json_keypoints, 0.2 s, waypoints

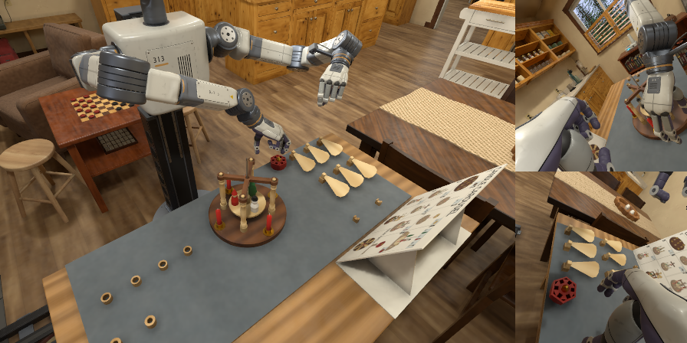R 439 162 135, -1 0 -100, 51 86 -1, 70, tips 15 4 124, 24 89 125, 6 89 125, -10 40 66, -21 39 59. L 517 295 290, 19 -36 -91, -43 81 -40, 18, tips 17 -24 107, 17 -70 108, 7 -44 74, -10 -40 66, -21 -39 59. Base. Camera 1019 -355 746, -57 46 -68, 61 79 2
{"right": {"points": [439.9, 162.1, 255.4, 416.1, 122.8, 135.7, 462.0, 200.7, 135.2], "thumb": [14.5, 3.7, 124.5], "index": [24.1, 89.0, 125.2], "middle": [6.4, 89.3, 125.2], "ring": [-9.6, 40.2, 66.0], "little": [-21.4, 38.7, 59.3]}, "left": {"points": [494.4, 337.5, 399.5, 509.0, 309.8, 282.2, 525.3, 279.3, 297.5], "thumb": [16.7, -24.0, 106.6], "index": [17.1, -69.6, 107.7], "middle": [6.6, -43.9, 73.8], "ring": [-10.1, -40.0, 65.8], "little": [-21.3, -39.3, 59.4]}, "base": [0.0, 0.0, 0.000]}

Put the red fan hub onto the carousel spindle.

{"right": {"points": [424.0, 202.4, 220.4, 399.7, 164.7, 100.4, 448.2, 240.7, 100.5], "thumb": [14.6, 3.8, 124.5], "index": [24.1, 89.2, 125.2], "middle": [6.3, 89.6, 124.9], "ring": [-9.6, 40.3, 66.0], "little": [-21.6, 39.0, 58.6]}, "left": {"points": [494.0, 338.2, 399.5, 508.7, 310.3, 282.1, 525.0, 279.7, 297.6], "thumb": [16.7, -23.9, 106.7], "index": [16.2, -69.9, 107.1], "middle": [6.6, -43.8, 73.0], "ring": [-10.2, -40.0, 65.5], "little": [-21.0, -39.4, 59.4]}}
